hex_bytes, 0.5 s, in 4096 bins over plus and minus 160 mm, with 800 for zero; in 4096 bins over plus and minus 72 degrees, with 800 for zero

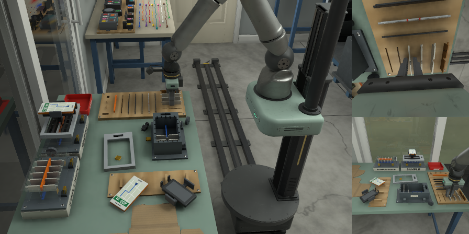R -11 796 1221, 0 100 0, -7 0 100, 14. Base. Camera 1674, 1 58 81, 100 -1 0

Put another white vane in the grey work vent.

802801817800800800FFF800800800
